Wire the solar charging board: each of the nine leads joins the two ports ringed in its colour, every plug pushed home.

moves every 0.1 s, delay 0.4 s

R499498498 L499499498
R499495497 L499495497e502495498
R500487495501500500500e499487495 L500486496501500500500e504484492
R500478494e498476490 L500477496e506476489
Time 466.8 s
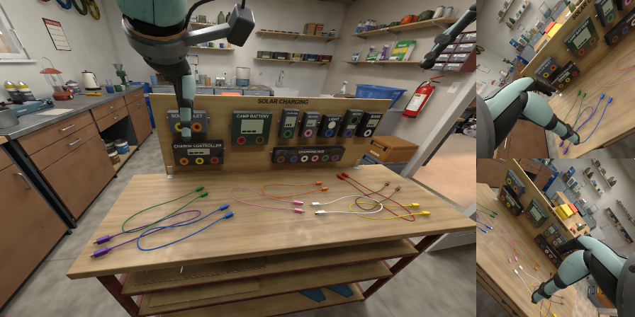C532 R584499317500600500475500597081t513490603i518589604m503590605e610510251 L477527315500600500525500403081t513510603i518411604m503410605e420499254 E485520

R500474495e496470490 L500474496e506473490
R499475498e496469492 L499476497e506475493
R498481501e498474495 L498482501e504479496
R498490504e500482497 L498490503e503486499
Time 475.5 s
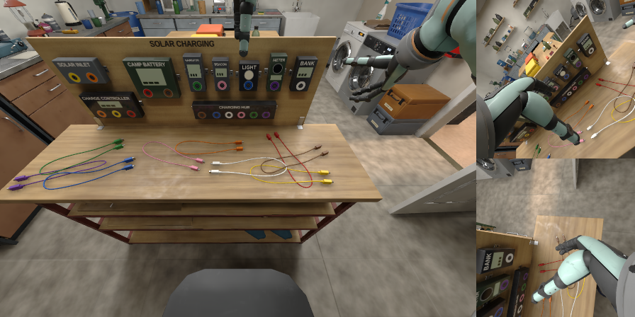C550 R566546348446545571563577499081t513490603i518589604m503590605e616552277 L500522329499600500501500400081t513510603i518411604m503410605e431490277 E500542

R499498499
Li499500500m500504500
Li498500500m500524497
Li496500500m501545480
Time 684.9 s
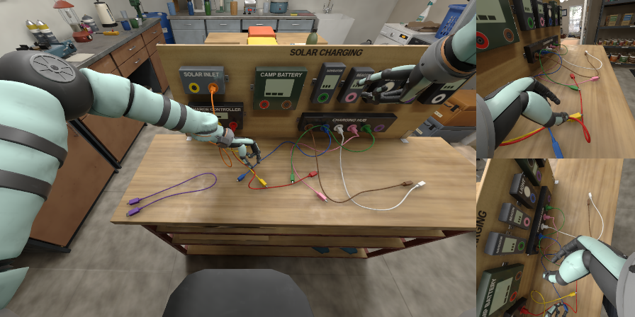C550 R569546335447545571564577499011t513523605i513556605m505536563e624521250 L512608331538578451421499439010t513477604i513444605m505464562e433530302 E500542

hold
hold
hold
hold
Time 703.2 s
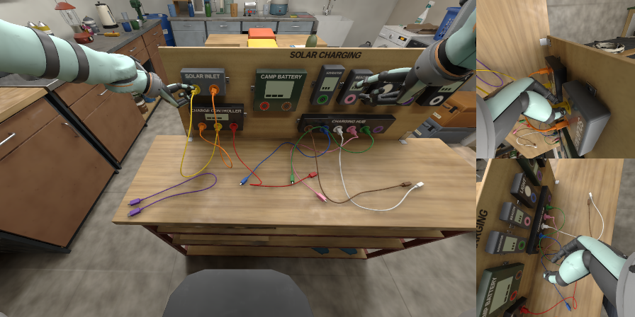C550 R569547336447545571564577499010t513523604i513556605m505536563e624522251 L460567375578502562500400503000t514469604i513450606m505463553e409508284 E500542

L500498498t500501500i500498500
L493497494t500502500i500498500
L485495488t500503500i500498500
L478491478t500506500i500495499m500500503
L474487470t499505500i500496498m500500504
L475487464i500498499e470495468
Re498498501 L480489464500501499500t499502500m500501506e467503468
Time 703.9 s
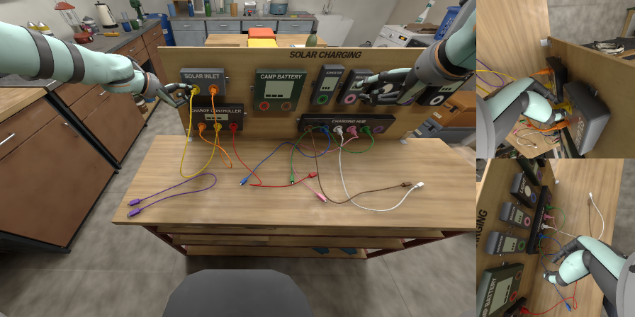C550 R568547336446545571564577499010t513523604i513556605m505536563e624522251 L458566373578502562500400503004t514471604i513446607m505463553e407507283 E500542

L489493477i500501500e480504480
Lm500499503e494502495
Li500501500m500500502
L501499500m500500502
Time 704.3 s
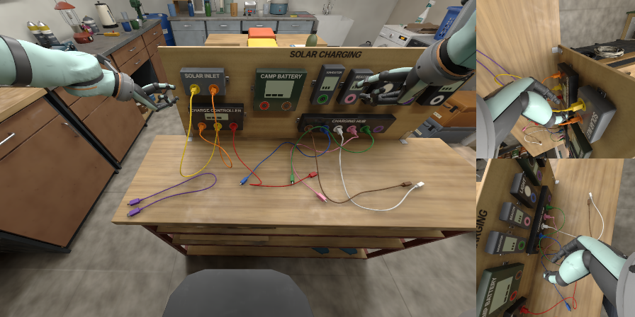C550 R569546336446545571564577499010t513523604i513556605m505536563e624521251 L447561358578501562500400502010t513476604i513443605m505463557e393503268 E500542

hold
hold
hold
hold
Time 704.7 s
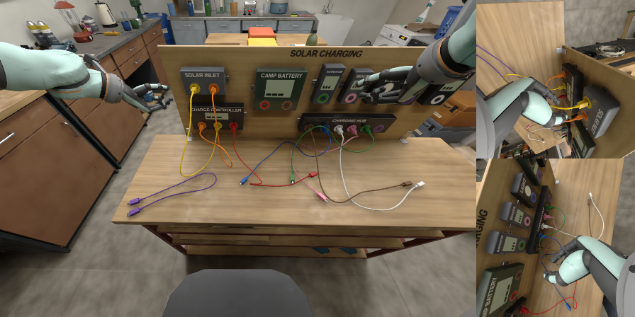C550 R569546336447545571564577499010t513523604i513556605m505536563e624521250 L447560357579501562500400503010t513476604i513443605m505463561e392504266 E500542

L499499499
L498499499
hold
hold
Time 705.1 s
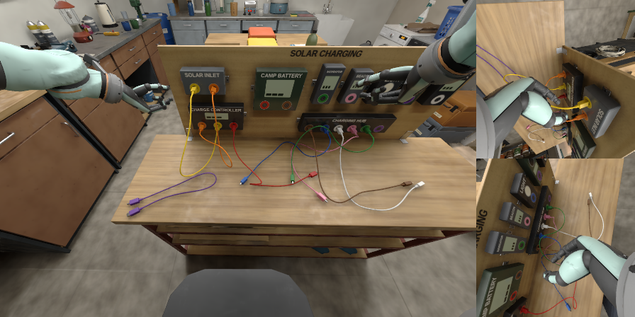C550 R569546336447545571564577499010t513523604i513556605m505536563e624521250 L447560356579501562500400503010t513476604i513444605m505464562e392504266 E500542

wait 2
L503498498500501499500
L508498497501503498500
L513497495501505496500e501504505
L518495493502506494500e501504505
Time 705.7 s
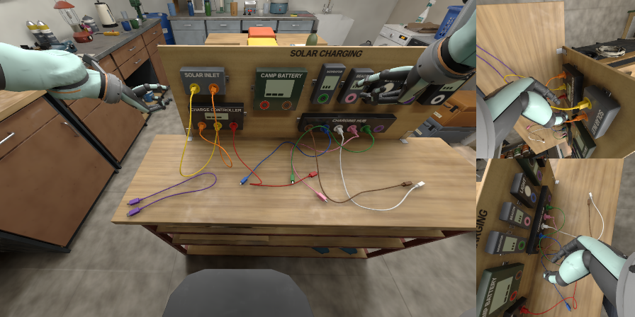C550 R569546336447545571564577499010t513523604i513556605m505536563e624521250 L446560356579501562500400503010t513476604i513444605m505464562e392504266 E500542

L523493491503508492500e499506506
L526490490504509490500e498508507
L528486489506510488500e498510508
L530483487507511486500e498512508
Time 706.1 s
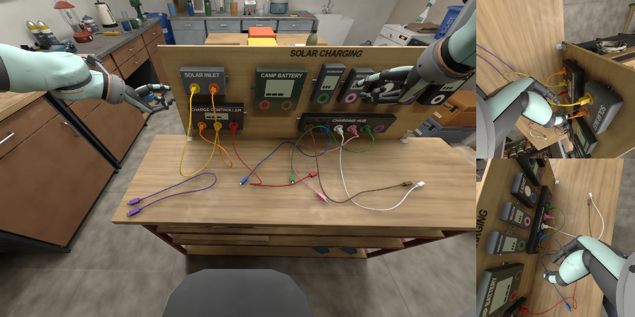C550 R569546336447545571564577499010t513523604i513556605m505536563e624521250 L451560355582497557495400502010t513476604i513444605m505464562e392505267 E500542

L530479487509511484500e498513509
L529474487511509482500e497514509
L526468487513507479500e495516508
L520464488515504477500e496518509
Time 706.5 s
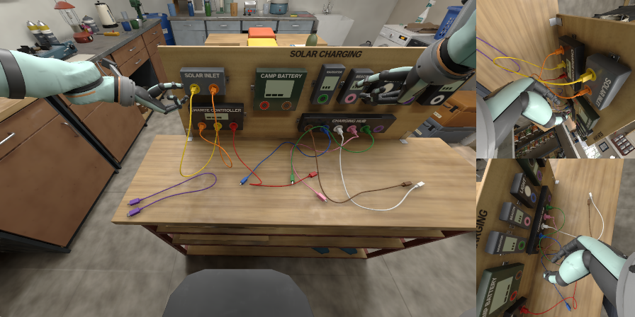C550 R568546336447545571564577499010t513523604i513556605m505536563e624521250 L461556352587483547482402497010t513476604i513444605m505464562e391508269 E500542

L513461492516500476500e496517508
L506459495516495476500e495518507
L498459499516489476500
L488460503516484476500
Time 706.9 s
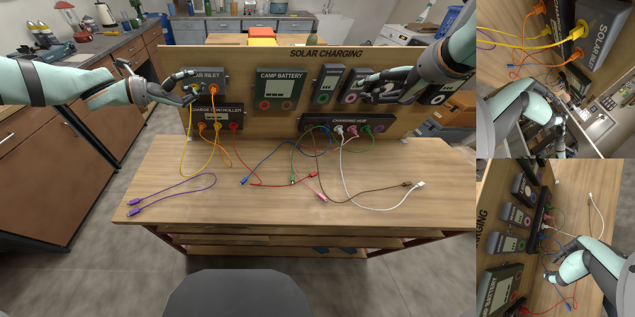C550 R568546336447545571564577499010t513523604i513556605m505536563e624521250 L474544346584454530456411486010t513476604i513444605m505464562e389513272 E500542

L478460507514479477500
L469460511511473479500e495517503
L461463514508469482500e495517502
L455470516504465485500e495515501
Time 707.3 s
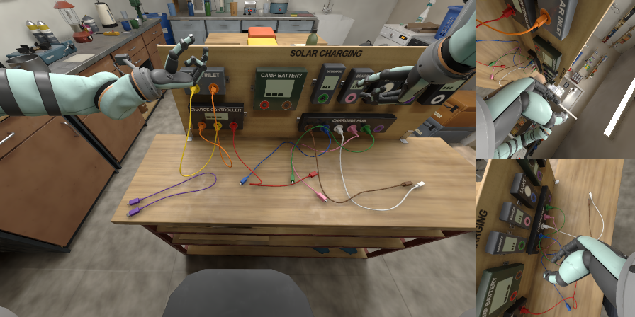C550 R568546336447545571564577499010t513523604i513556605m505536563e624521250 L476523344556419519429442459010t513476604i513444605m505464562e386523275 E500542

L451479517498463488500e496514501
L450489517492462492500e497512501
L451498515486463496500e496512500
L454507512480465500500e497511500
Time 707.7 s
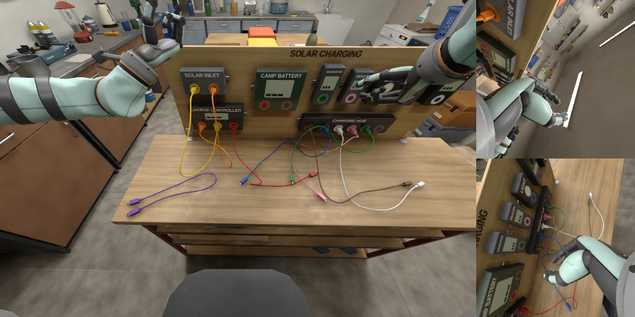C550 R568546336447545571564577499010t513523604i513556605m505536563e624521250 L463508349526406520438468429010t513476604i513444605m505464562e384528275 E500542

L459514509475470504500e497510499
L465521507470475508500e495509498
L472526503467481511500e496510498
L479529499465487512500e496509498
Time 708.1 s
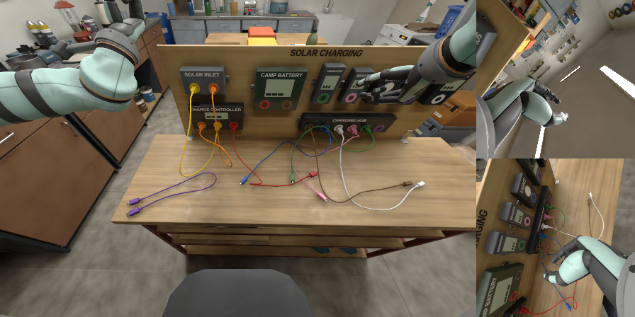C550 R569546336447545571564577499010t513523604i513556605m505536563e624521250 L438504358497408540487461409010t513476604i513444605m505464562e381534274 E500542

L485530495464494513500e496508497
L491529491465500514500e496509497
L497528487466505515500e497508498
L502527484468510514500e497505497
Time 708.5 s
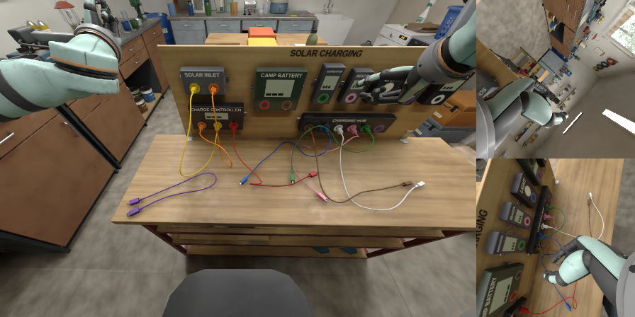C550 R569546336447545571564577499010t513523604i513556605m505536563e624521250 L425513361489429570520429432010t513476604i513444605m505464562e380537273 E500542

L506524481470515513500e497506497
L509520479473517512500e498505498
L510517479477519510500e498506498
L511514478480520509500e498505498
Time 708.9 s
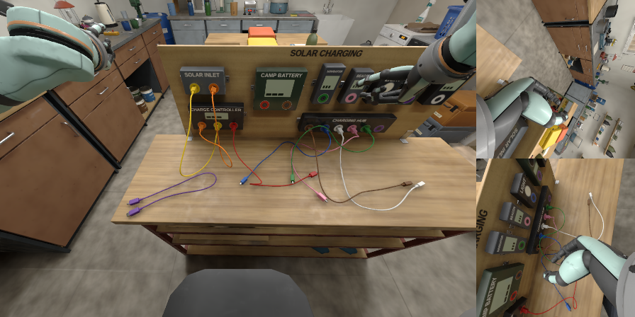C550 R569546336447545571564577499010t513523604i513556605m505536563e624521250 L421530358501479598541411480010t513476604i513444605m505464562e377540270 E500542

L510511478483519508500e498504498
L509507479486518506500e499504499
L509505481489517505500e499504499
L508503484491515504500e499502499
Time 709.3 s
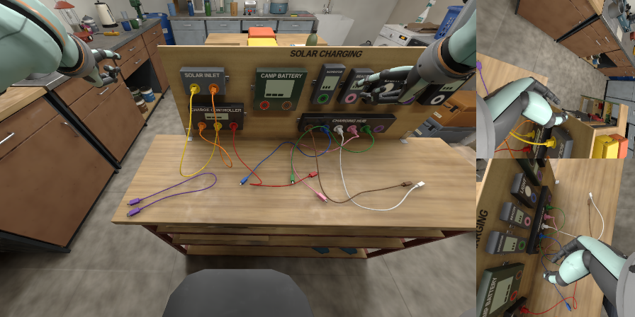C550 R568546336446545571564577499010t513523604i513556605m505536563e624521250 L425540351524515596553415500010t513476604i513444605m505464562e376542269 E500542

L505501487493511503500e499501499
L503501490496508502500
L502500494498505501500
L501499497
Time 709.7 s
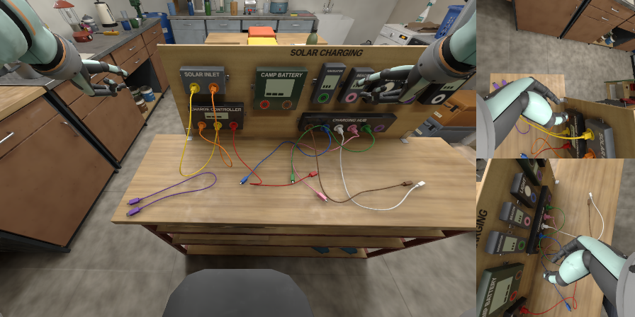C550 R569546335447545571564577499010t513523604i513556605m505536563e624521250 L430544341546538580562421502010t513476604i513444605m505464562e375543267 E500542

hold
hold
hold
Re501505503
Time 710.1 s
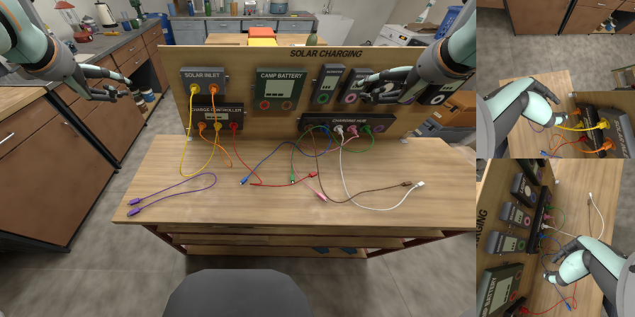C550 R569546336447545571564577499010t513523604i513556605m505536563e624521250 L432546337555545570564423499010t513476604i513444605m505464562e375544267 E500542

Re502510506
Re502511507
Re503512506
Re502513508
Re502515509
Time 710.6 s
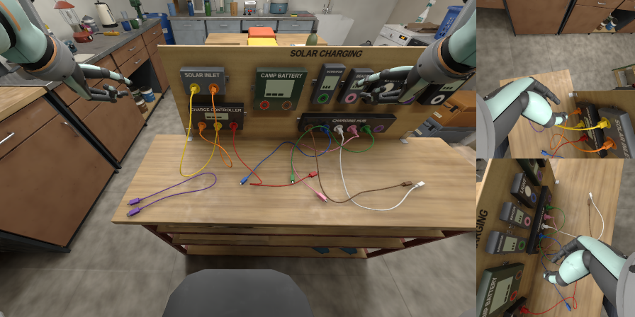C550 R569546336447545571564577499010t513523604i513556605m505536563e624521251 L433546337555545570564423499010t513476604i513444605m505464562e375544267 E500542

Re501517511
R499499499t500498500i500502500e501519512
R493505497507497499500e503518504
R485512493515493498500e507515491
